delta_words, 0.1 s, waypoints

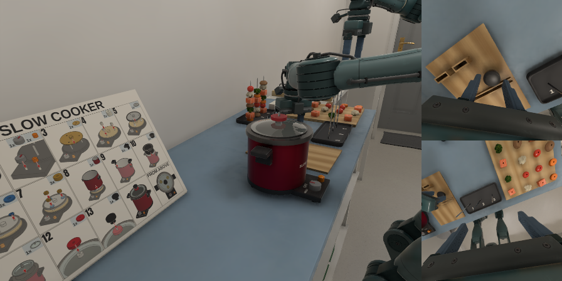R 503 113 995, 0 100 0, 70 0 71, 110. L 267 343 871, -1 100 -1, 99 1 15, 47. Base. Camera 399, -2 38 92, 100 4 0

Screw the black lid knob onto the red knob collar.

R right 0 L down 21 tipaway 0 B499500500
